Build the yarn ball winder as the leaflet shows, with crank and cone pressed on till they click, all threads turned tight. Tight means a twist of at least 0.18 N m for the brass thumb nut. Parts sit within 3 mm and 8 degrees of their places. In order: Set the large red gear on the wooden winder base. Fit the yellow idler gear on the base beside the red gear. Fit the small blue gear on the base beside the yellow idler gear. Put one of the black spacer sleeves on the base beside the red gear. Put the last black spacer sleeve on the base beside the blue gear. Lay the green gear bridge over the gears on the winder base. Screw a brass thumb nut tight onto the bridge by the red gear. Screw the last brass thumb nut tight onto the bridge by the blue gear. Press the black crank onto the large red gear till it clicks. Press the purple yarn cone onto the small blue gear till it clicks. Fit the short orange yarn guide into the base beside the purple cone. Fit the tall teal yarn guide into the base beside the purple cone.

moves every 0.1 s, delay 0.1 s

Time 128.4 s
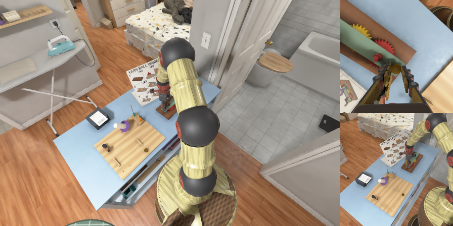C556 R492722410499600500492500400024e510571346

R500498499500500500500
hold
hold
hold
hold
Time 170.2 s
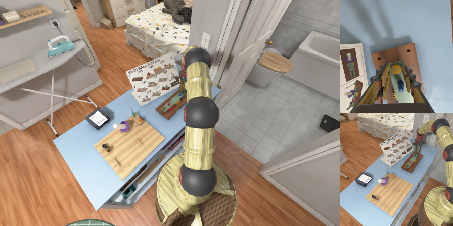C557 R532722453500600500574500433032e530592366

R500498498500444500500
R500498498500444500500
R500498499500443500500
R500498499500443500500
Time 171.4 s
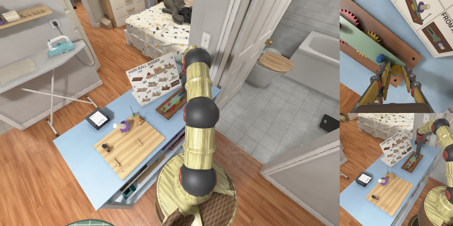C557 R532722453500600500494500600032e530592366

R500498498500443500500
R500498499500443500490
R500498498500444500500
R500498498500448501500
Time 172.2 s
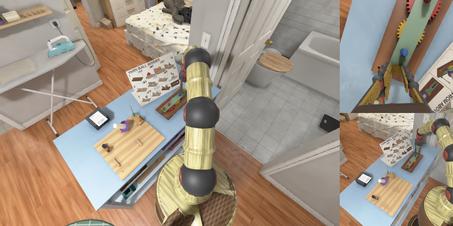C557 R532722453500600500408500540025e530592367

R500497498500555500500
R500497498500556500500
R500497498500556500500
R500497498500557500500
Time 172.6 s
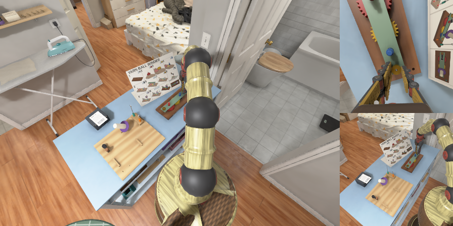C557 R532722453500600500465499594025e530592366

R500497498500557500500
R500497498500556500500
R500497498499556500500
R500497498499557500500
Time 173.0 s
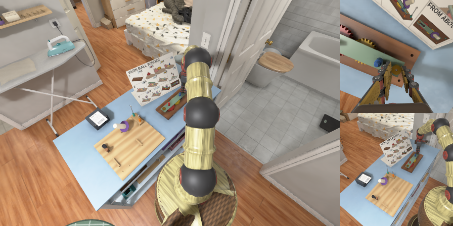C557 R532722453500600501536499593025e530592366

R500497498500557500500
R500497498500554500500
R500497498500541500500
R500497497500527500500
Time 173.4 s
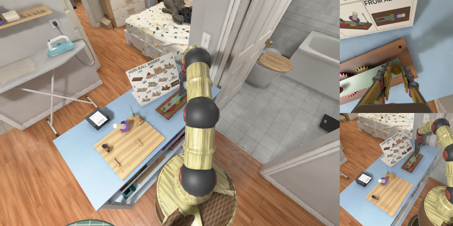C557 R532722453500600501594500535025e530592366

R500497497500520500500
R500497497500519500500
R500497497499519500500
R500497497499521500500
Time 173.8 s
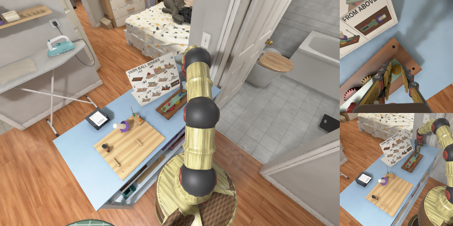C557 R532722453500600501599500511025e530591366

R500497497500534500500
R500497497500548500500
R500497497500555500500
R500497498499553500500
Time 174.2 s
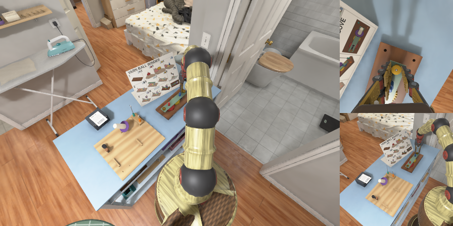C557 R532722453500600501585500447025e530591366

R500497498499541500500
R500497498500528500500
R500497498500520500500
R499497498500519500500
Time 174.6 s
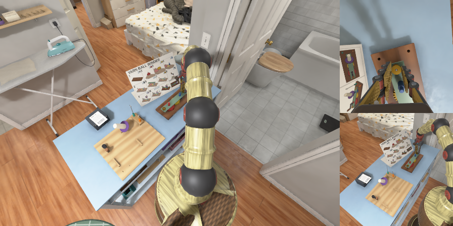C557 R532722453500600500552500414025e530592366

R499497498500519500500
R500498498500493500500
hold
hold
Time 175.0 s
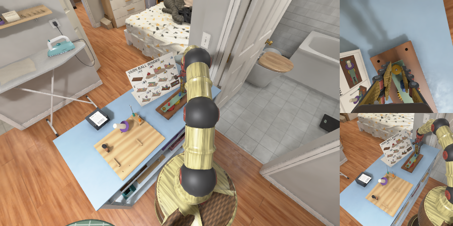C557 R532722453500600500551500414025e530592366

hold
R500498499500500500500
R500498499500500500490
hold
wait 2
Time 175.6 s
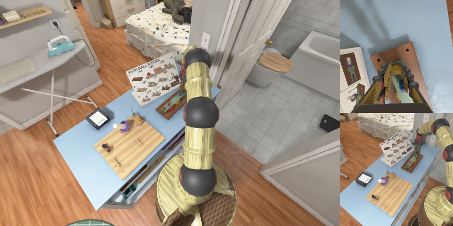C557 R532722454500600500551500414025e530592367

hold
hold
R500498498500503500500
R500498498500509500500
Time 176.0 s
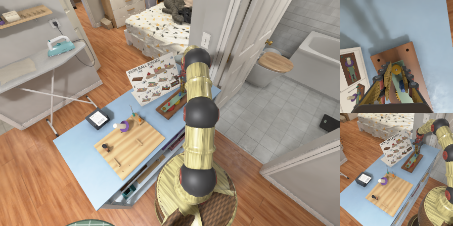C557 R532722454500600500550500413025e530592367

R500498498500514500500
R500498498500516500500
R500498498500516500500
R500498498501516500500
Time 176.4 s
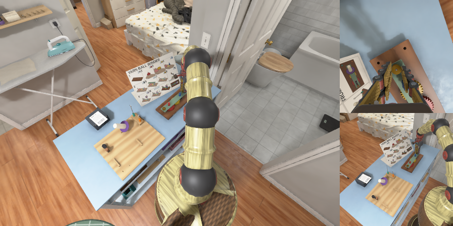C557 R532722454500600500531500405025e530592367

R500498498501515500500
R500498499500511500500
R500498499500507500500
R500498499500506500500
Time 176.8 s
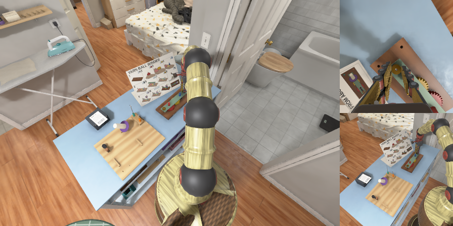C557 R532722454500600500516500401025e530592367

R500498499500507500500
R500498498500507500500
R500498498500505500500
hold
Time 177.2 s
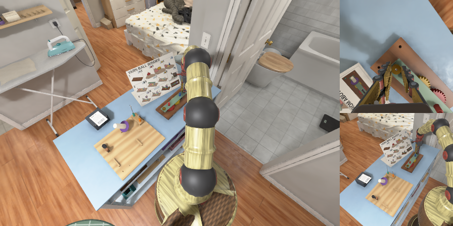C557 R532722454500600500509500400025e530592367

R500498498500502500500
hold
hold
R500498498500502500510
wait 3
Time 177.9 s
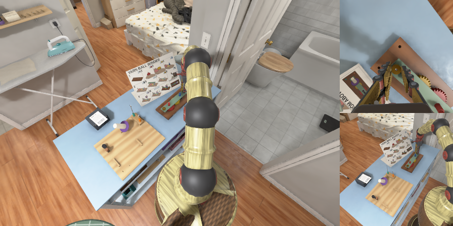C557 R532722453500600500508500400025e530592367

hold
hold
R500492499
R500479499
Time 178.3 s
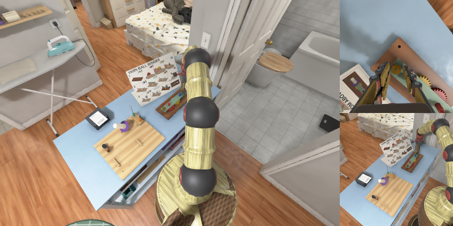C557 R532722453500600500507500400035e530592367

R495466495501497500511
R486458486501492500500
R474461476500487500500
R464471469499483500500
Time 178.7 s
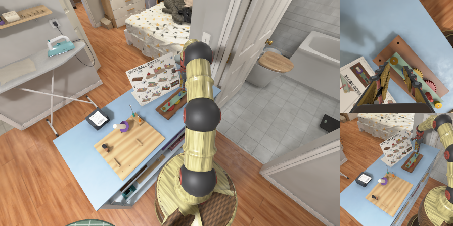C557 R528708450500600501514501401035e528583361

R458483465499481500500
R456491464499480500500
R456494463499480500500
R456495462499481500500
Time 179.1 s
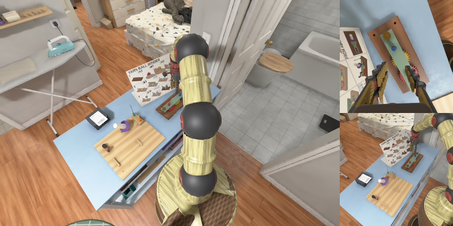C556 R511702437500600501541501409046e521571352

R456496461499481500500
R456496462499481501500
R455496462499481501500
R455496463500481501500
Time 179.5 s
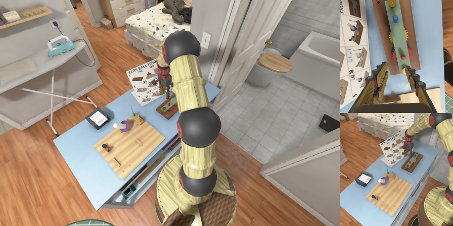C556 R490701419500600501567500426046e510563341

R456497462500480500500
R456497462499480500500
R455496462499481501500
R456496462499481501500
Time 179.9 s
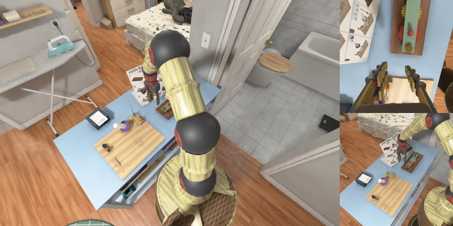C556 R474700406501600501584500445046e503560335

R456496462499481500500
R456496462499481500500
R455497463500481501500
R456497463500481501500
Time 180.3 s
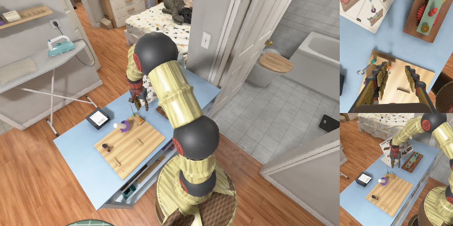C556 R453699389501600501596499474046e493557325

R456496463499481501500
R456496463499481501500
R456497463499481501500
R456497464499481501500
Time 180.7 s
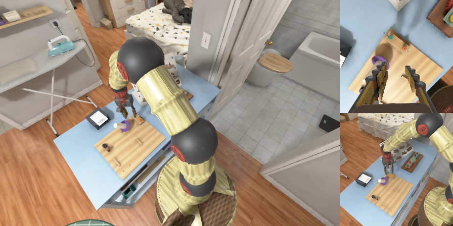C556 R436698375501600501600499498046e487556319

R456496464499481501500
R456496464499480501500
R456497464499480501500
R457498464499481501500
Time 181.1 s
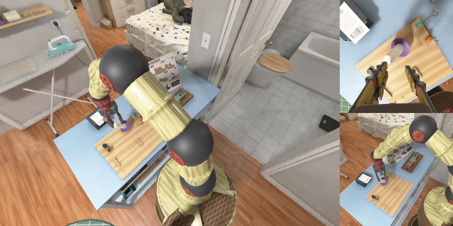C556 R417697360501600501596499526046e479556312

R457501464500481501500
R458506465500481501500
R461515469499481501500
R470530475499481501500
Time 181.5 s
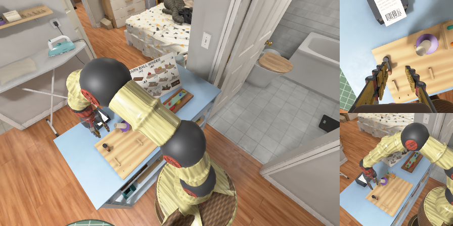C556 R399699345501600501585499552046e469560306

R482543484499482501500
R493550493499485501500
R500546499500490501500
R503536501500495501500
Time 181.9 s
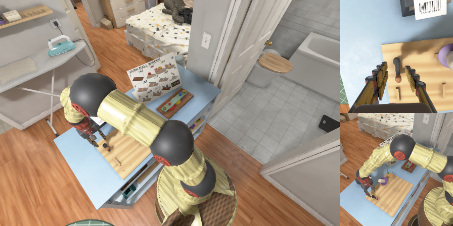C556 R392718340501600500571499571046e458571307

R502521501
R502508501
R502501500
hold
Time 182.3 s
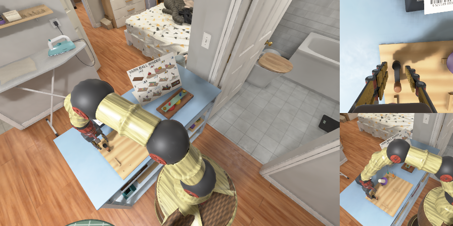C556 R392726340500600500569500573046e454577309

hold
hold
hold
R502498502
R503498502
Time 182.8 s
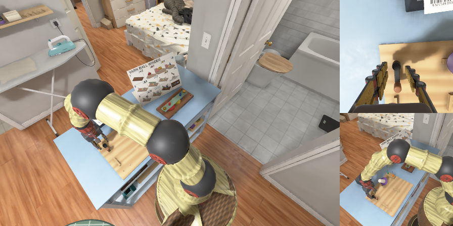C556 R392726340500600500569500573046e454577309

hold
hold
hold
R500508499500499500495
R499518498500498500500
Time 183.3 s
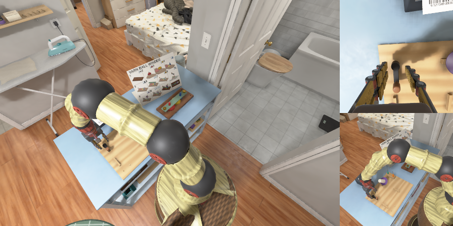C556 R393726340500600500569500573046e454577309

R501520498
R500513500
R502505500
R502500500
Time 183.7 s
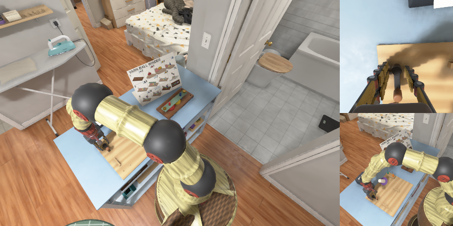C556 R392734340501600500568500574041e452582310

hold
R501498500500500501470
hold
R502498500500500500500
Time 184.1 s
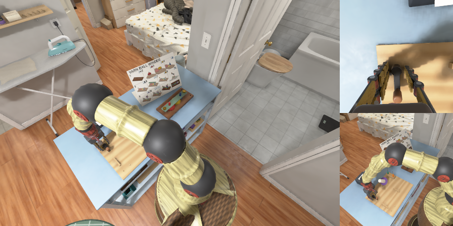C556 R392734340500600500567500574037e451583310

hold
R501498500
hold
hold
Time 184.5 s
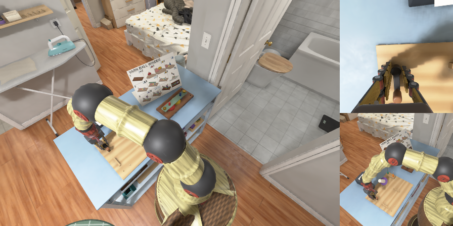C556 R392734340500600500567500574025e451583310

hold
hold
hold
R501493500
R501488500
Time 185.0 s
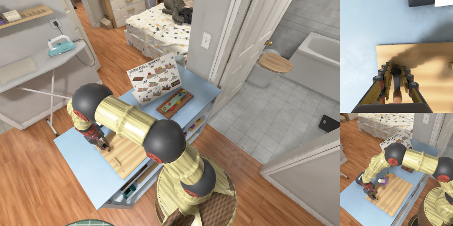C556 R392734340500600500567500574024e451582310

R501480500
R504475500
R514470504500503500500
R528470509500507500500
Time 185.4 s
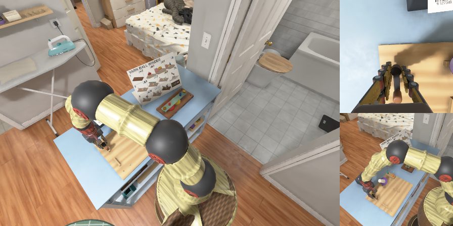C556 R393726340500600500568500574024e456575309

R541475515500512500500
R551483518499516499500
R554489519499518499500
R554493519500519499500
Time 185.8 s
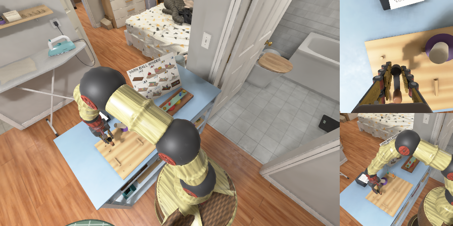C556 R410717347499600500580501559024e468565312

R554494519500518499500
R554494520500518499500
R555494520500518499500
R554494522501518499500
